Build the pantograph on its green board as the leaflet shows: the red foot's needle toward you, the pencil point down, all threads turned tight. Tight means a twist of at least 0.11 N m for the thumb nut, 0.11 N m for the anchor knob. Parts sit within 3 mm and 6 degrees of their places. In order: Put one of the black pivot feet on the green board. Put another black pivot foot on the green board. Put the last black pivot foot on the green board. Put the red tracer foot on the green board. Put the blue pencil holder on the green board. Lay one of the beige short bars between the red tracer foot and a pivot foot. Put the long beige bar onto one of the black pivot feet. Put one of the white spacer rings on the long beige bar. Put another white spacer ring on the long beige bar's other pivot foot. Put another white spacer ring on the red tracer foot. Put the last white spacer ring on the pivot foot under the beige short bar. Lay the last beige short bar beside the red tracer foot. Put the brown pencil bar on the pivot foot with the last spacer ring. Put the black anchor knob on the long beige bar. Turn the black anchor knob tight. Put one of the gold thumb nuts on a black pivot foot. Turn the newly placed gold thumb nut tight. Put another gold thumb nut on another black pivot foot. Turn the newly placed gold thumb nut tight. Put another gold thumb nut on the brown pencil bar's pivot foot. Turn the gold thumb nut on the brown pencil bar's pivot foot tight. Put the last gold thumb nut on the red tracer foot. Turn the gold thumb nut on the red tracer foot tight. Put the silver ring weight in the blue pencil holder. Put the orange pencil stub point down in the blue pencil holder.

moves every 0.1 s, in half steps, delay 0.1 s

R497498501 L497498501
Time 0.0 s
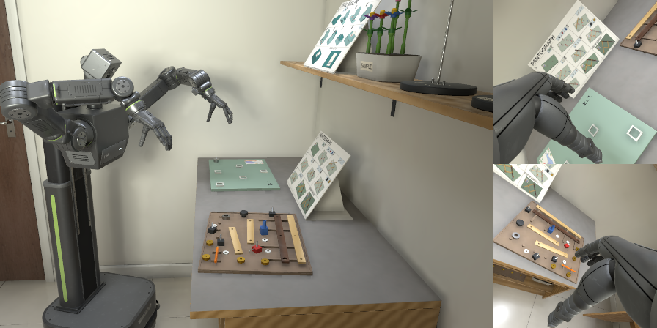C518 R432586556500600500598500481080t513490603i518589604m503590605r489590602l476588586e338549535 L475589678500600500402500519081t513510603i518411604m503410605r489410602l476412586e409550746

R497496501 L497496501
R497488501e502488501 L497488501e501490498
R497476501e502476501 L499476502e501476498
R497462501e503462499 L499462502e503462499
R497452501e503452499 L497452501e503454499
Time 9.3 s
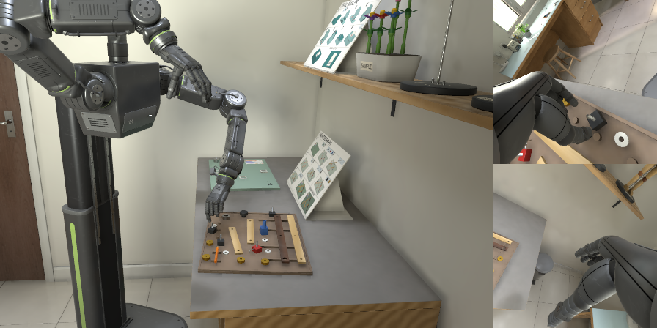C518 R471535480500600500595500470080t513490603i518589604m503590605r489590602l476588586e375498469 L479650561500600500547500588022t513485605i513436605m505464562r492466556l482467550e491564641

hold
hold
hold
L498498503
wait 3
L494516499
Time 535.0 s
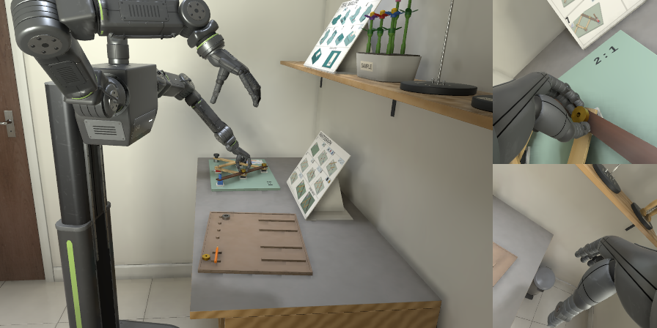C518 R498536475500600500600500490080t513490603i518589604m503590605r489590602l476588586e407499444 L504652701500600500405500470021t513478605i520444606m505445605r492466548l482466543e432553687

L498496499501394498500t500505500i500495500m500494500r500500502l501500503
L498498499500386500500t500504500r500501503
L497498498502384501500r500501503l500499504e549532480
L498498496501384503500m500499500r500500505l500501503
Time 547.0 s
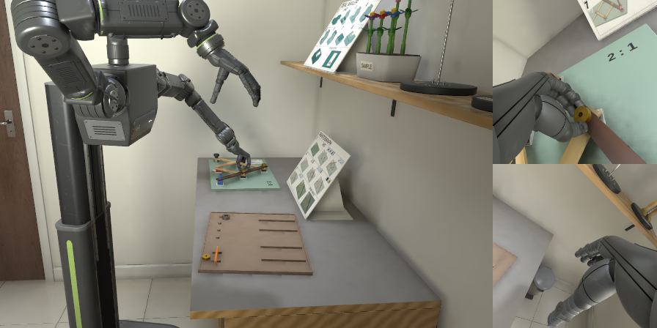C518 R498536475500600500600500490080t513490603i518589604m503590605r489590602l476588586e407499444 L504652701500600500412500452015t510476604i520447605m505451604r491464547l482465542e432554687

L498498496500496500500t500501500i501500500m501499500
L497498498498468499500t500501500i501499500m501499500
L497496498498434499500t500502500i500498500m501498500
L498496496500400500500t500502500i500498500m501498500
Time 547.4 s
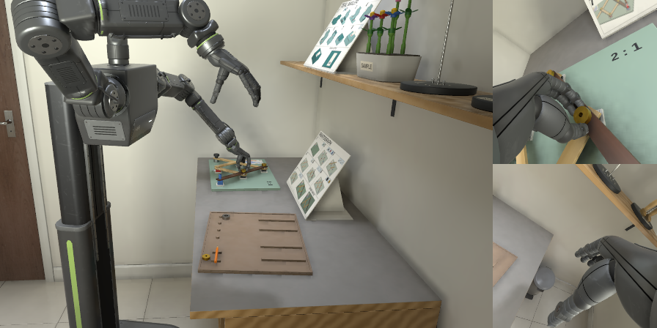C518 R498536475500600500600500490080t513490603i518589604m503590605r489590602l476588586e407499444 L504652701500600500418500443018t510478604i521446605m506449604r491464547l482465542e432554687

L498496496500380500500t501505500i500495500m500493500r500501501l500500501
L498498496500378500500t502505500i500494500m500490500l501502502
L497500498502388501500m499490501r500500504l500501503
L497500498502424501500t502501500i499498500m499496501r500501504l501502505
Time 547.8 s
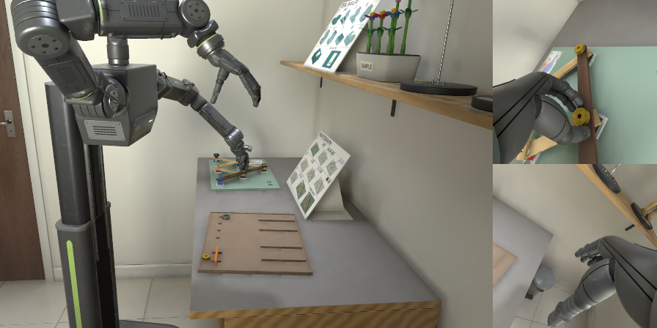C518 R498536475500600500600500490080t513490603i518589604m503590605r489590602l476588586e407499444 L504652701501600499481499402032t511484604i521439605m506439604r491465548l482466544e439561683

Lt501499500r500501506
Ll500500503
Lm500501500r500500504l500500502
Lr500500502
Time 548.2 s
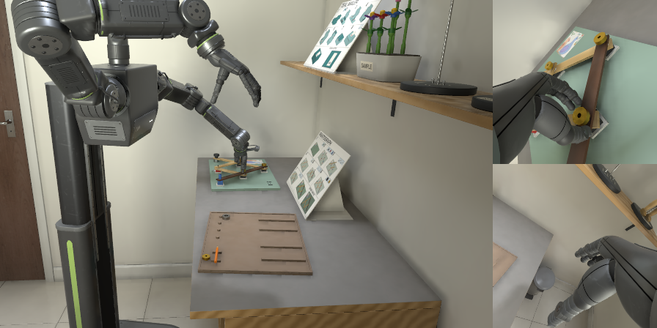C518 R498536475500600500600500490080t513490603i518589604m503590605r489590602l476588586e407499444 L504652701500600500497500400032t512483604i520439605m505438605r491466554l482467548e441563682

Lt500497500i500503500m500503500l501500502
L500500500t500495500i500505500m500505500
Li500505500m500505500
Lt500496500i500505500m500505500
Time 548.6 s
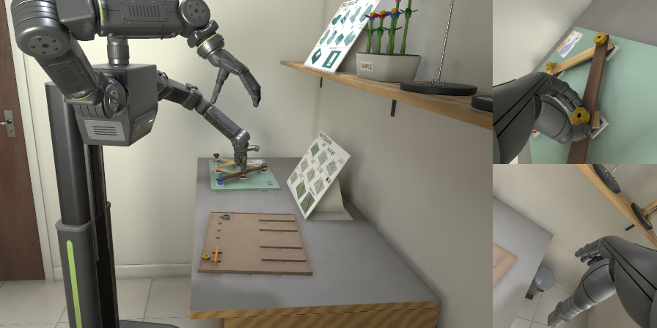C518 R498536475500600500600500490080t513490603i518589604m503590605r489590602l476588586e407499444 L504652701500600500497500400025t512480604i520442605m505442605r491466555l482467550e442563682

Lt500499500i500505500m500505500
Lt500501500i500505500m500505500
Li500501500m500505500
Lt501493499i500503499m500502499l500500499
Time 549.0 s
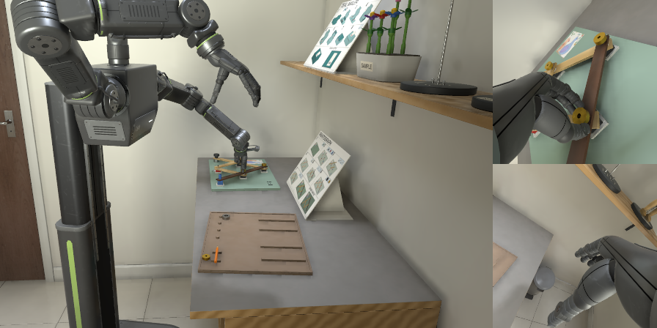C518 R498536475500600500600500490080t513490603i518589604m503590605r489590602l476588586e407499444 L504652701500600500497500400020t512480605i520447606m505447606r491466555l482467550e442563682

Lt502481495i499507497m500505497r500500498l500500498
Lt502478493i499509497m500506496
L498498499500504500500t502481494m500507496r500500497l501500498
L498498499500512500500i498511497m500509497l501500498
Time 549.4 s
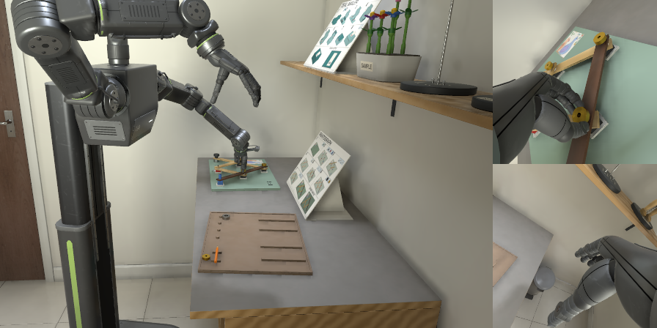C518 R498536475500600500600500490080t513490603i518589604m503590605r489590602l476588586e407499444 L504652701500600500497500400017t512476604i521447605m505447605r491466554l482467549e442563682

L498500499500524500500r500500498
L497500498500530500500r500500498l500500498
L497500498500534500500
L498500499500534500500m499507497r500500498l500500498
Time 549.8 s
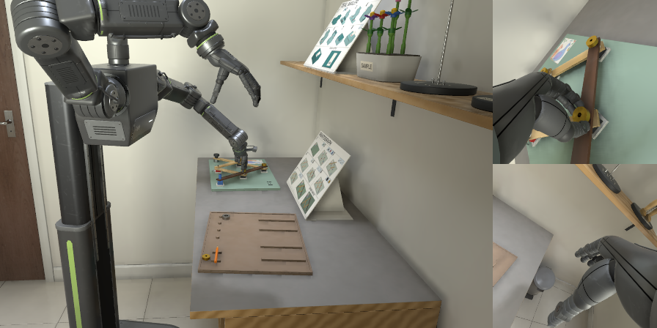C518 R498536475500600500600500490080t513490603i518589604m503590605r489590602l476588586e407499444 L504652701500600500483500401016t514477604i520447606m506448605r492466551l482467546e440562683

L498500499500534500500
L498500499500534500500t499480494i498512496m499507497r500500498l500499498
L498500499498532499500t498478492i498514495m500508496r500499498
L498500499498526499500t498475490i498515494m500508496
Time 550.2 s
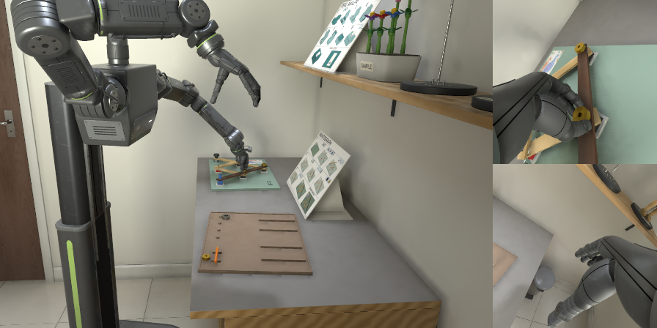C518 R498536475500600500600500490080t513490603i518589604m503590605r489590602l476588586e407499444 L504652701500600500461500408016t516476604i520446606m505450604r492466549l482466544e437559684

L498500499500520500500t497475490i498516494m500509496r500499499l500499499
L499500497500514500500r500499499
L499498497500512500500t496475490
L498498499500512500500
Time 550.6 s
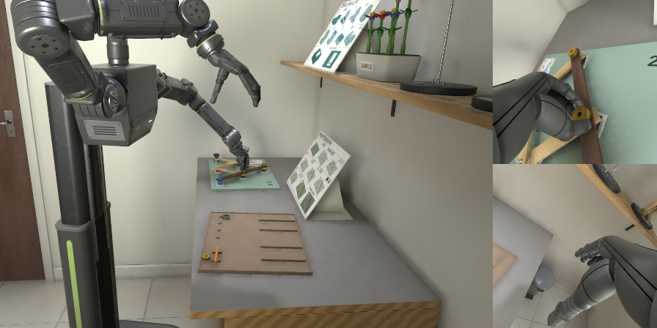C518 R498536475500600500600500490080t513490603i518589604m503590605r489590602l476588586e407499444 L504652701500600500453500412015t517475604i521446606m504450604r492465548l482465543e436558685

L498498499500512500500
L498498499500500500500t495476490r500499499
hold
hold
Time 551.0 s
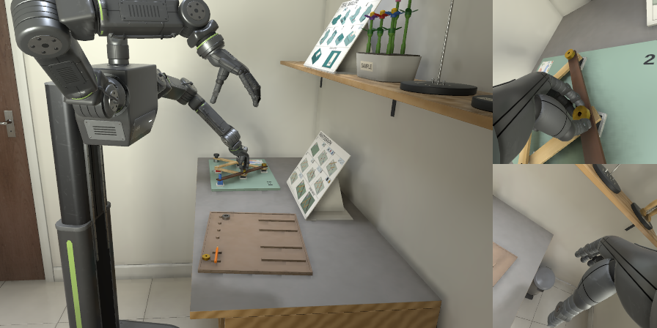C518 R498536475500600500600500490080t513490603i518589604m503590605r489590602l476588586e407499444 L504652701500600500450500414015t516475604i521446606m504450604r492464547l482465543e435558685

Lt494476490
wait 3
Lt494476490m501508496
hold
hold
L498498499500506500500
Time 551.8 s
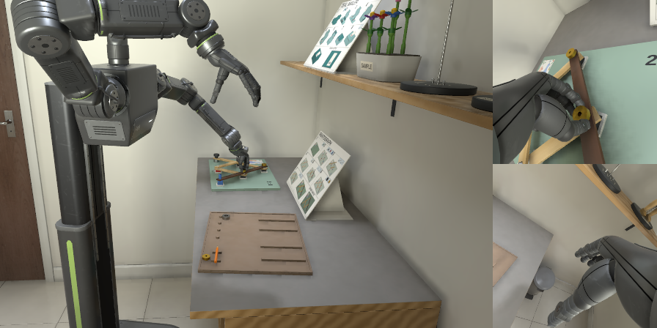C518 R498536475500600500600500490080t513490603i518589604m503590605r489590602l476588586e407499444 L504652701500600500451500413015t515475604i521446606m505449604r492464547l482465543e435558685

L498498499500512500500t493476490m500508497
L498498499500516500500
L498498499500498500500
hold
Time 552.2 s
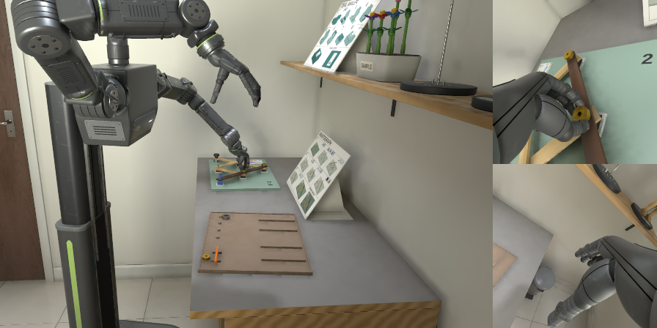C518 R498536475500600500600500490080t513490603i518589604m503590605r489590602l476588586e407499444 L504652701500600500446500416015t513475604i521446606m505449605r492464547l482465543e435558685

L498498499500494500500
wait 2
Lt497480493i497514495m500508497
Lt498491498i499506499m500503499
Lt500501500i500499500m500499500
Li500499500
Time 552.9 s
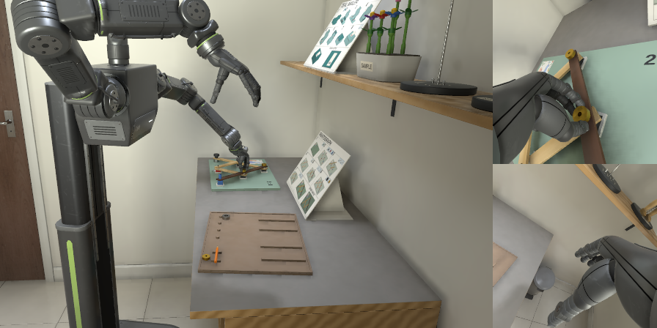C518 R498536475500600500600500490080t513490603i518589604m503590605r489590602l476588586e407499444 L504652701500600500449500414018t513477604i522445606m505448605r492464547l482465543e435558685

Lt499501500i500498500m500498500
Lt499502500i500498500m500497500
Lt499504499i499496499m500494500
Lt500506500i499494499m500491500r500501501l500500502
Lt500504500i499496499r500502505l500501503
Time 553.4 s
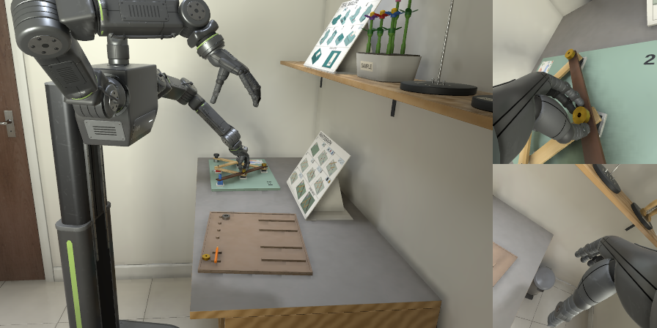C518 R498536475500600500600500490080t513490603i518589604m503590605r489590602l476588586e407499444 L504652701500600500449500414025t512480604i521441606m505443605r492464547l482465543e435558685

Li499498500m500497500r500501504l501503504
Lr500501503l501502504
Lr500501505l500500503
Ll500500502
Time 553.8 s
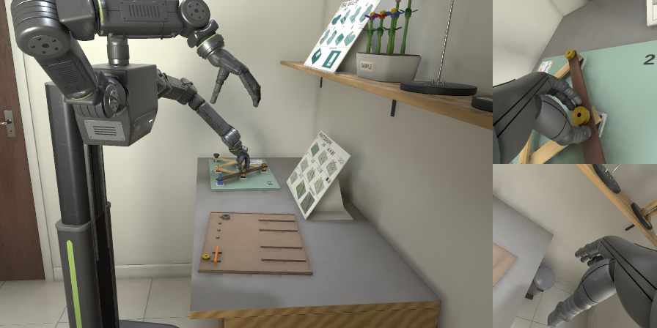C518 R498536475500600500600500490080t513490603i518589604m503590605r489590602l476588586e407499444 L504652701500600500449500414032t512483604i520438605m505438605r492466551l482467548e435558685

Lr500500503
Ll500500501
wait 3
L498496499
L498474499
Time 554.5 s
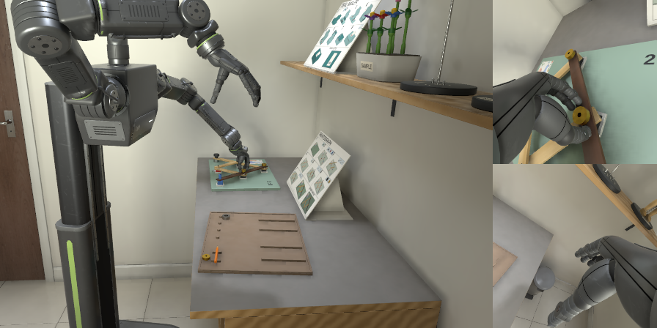C518 R498536475500600500600500490080t513490603i518589604m503590605r489590602l476588586e407499444 L504652701500600500449500414032t512483604i520438605m505439605r492466555l482467550e435558685

L498448499
L498448499
L497468498
L497488498
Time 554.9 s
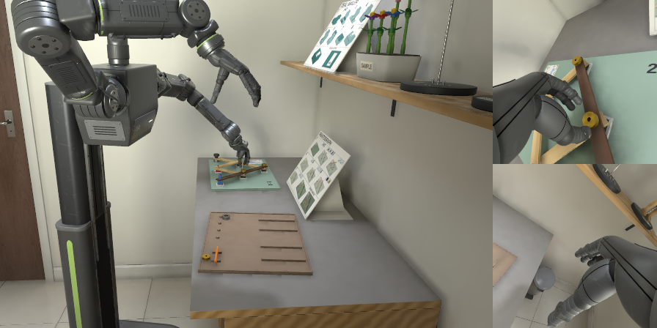C518 R498536475500600500600500490080t513490603i518589604m503590605r489590602l476588586e407499444 L503645701500600500449500414032t512483604i520438605m505439605r492466555l482467550e432553687

hold
hold
hold
Re510520487
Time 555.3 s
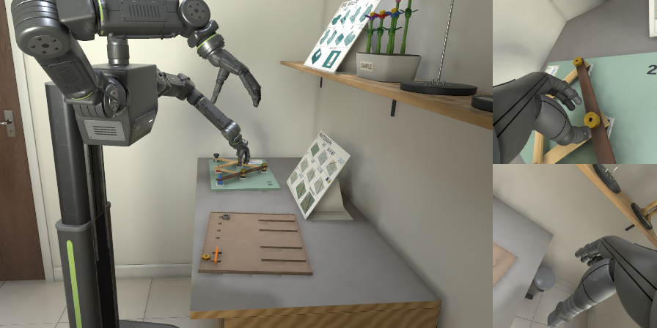C518 R498536475500600500600500490080t513490603i518589604m503590605r489590602l476588586e407499444 L504645701500600500449500414032t512483604i520438605m505439605r492466555l482467550e432553687

Re521544473
Re529560466
Re531564467
Re531558475
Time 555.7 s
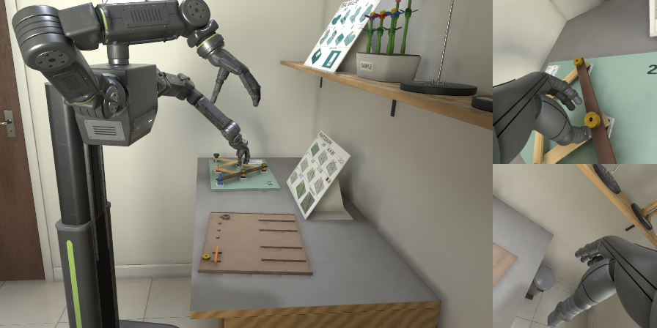C518 R498536475500600500600500491080t513490603i518589604m503590605r489590602l476588586e410505441 L503644701500600500449500414032t512483604i520438605m505439605r492466555l482467550e432553687

Re528552480
Re528546484
Re523538488
hold
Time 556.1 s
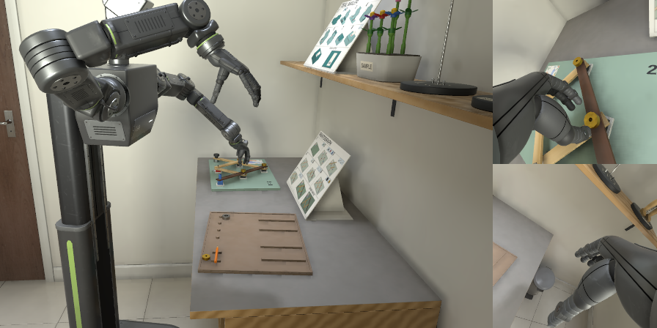C518 R498536475500600500600500490080t513490603i518589604m503590605r489590602l476588586e416517436 L503644701500600500449500414032t512483604i520438605m505439605r492466555l482467550e432553687

hold
hold
hold
R489498475
R484498456e475514492
